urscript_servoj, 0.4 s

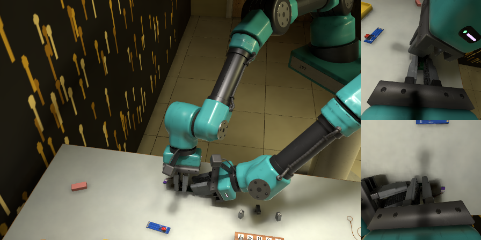R joints -18 78 48 -13 43 -24, 848 43 32, 24 25 -94, 74 -67 1, 10. L joints 4 67 73 105 30 31, 809 65 22, 68 -61 -41, -67 -74 0, 17. Camera 1161 559 793, -39 -64 -66, -84 55 -3
servoj([-0.3065, 1.3693, 0.8301, -0.2284, 0.7473, -0.4251]) # right
rq_move(228) # right
servoj([0.0682, 1.1753, 1.2765, 1.8249, 0.5194, 0.5439]) # left
rq_move(209) # left

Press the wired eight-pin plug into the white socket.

servoj([-0.3012, 1.3840, 0.8119, -0.2105, 0.7591, -0.4482]) # right
rq_move(255) # right
rq_move(255) # left
